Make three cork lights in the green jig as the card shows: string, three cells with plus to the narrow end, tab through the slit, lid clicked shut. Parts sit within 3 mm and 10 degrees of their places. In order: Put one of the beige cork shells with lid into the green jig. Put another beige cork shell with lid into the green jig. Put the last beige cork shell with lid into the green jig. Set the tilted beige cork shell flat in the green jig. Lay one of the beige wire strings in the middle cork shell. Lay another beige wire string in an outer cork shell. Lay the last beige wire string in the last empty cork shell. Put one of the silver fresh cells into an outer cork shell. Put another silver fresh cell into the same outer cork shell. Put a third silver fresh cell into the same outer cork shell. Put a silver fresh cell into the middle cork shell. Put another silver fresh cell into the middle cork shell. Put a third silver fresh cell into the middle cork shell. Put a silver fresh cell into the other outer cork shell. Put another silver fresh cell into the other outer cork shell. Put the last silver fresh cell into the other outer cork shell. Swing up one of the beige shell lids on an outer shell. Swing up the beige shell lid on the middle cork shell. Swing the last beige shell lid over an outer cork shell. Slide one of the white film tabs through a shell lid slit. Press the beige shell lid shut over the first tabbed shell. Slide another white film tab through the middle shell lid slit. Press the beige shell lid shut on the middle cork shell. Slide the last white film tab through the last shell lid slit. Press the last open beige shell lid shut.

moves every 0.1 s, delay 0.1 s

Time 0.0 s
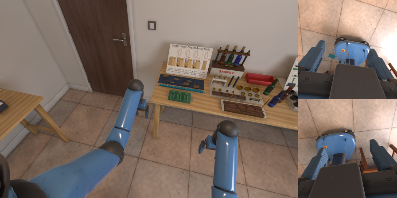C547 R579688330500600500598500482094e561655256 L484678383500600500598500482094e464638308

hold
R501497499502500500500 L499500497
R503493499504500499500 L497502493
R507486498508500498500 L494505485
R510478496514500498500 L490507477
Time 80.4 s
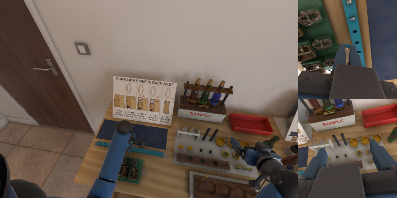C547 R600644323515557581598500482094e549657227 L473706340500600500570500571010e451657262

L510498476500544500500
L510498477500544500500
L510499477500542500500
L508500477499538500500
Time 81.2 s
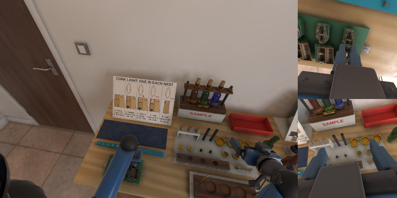C547 R600644323515557581598500482094e549657227 L479705321500600500598500482010e447658249

L500500500
hold
L500500499
L499500494
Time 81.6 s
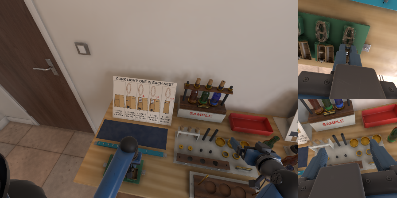C547 R600644323515557581598500482094e549657227 L479705321500600500598500482010e447658248

L498499488
L497499482
L496501479
L497503485
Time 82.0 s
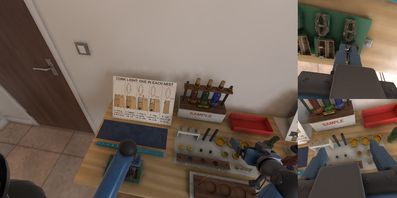C547 R600644323515557581598500482094e549657227 L478705315500600500598500482010e444657242

L499504494
L500504500
L500504502
L500505502
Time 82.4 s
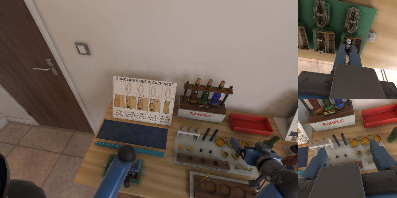C547 R600644323515557581598500482094e549657227 L477707313500600500598500482010e443657241

L500505501
L500504500
L500503500
hold
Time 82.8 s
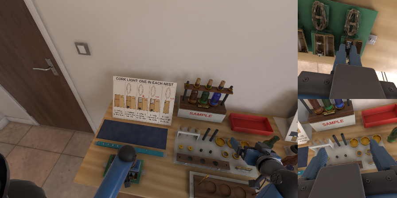C547 R600643323515557581598500482094e549657227 L477709313500600500598500482010e443657241

hold
hold
L500500500500500500504
hold
L500498501
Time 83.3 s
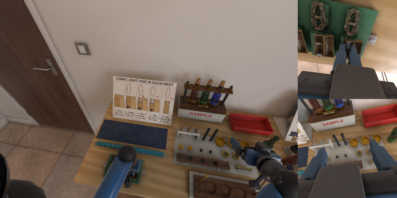C547 R600644323515557581598500482094e549657227 L477709313500600500598500482010e443657241

L499493502500499500500
L496490507499490500500
L491492516498477500500
L488496523498467500504
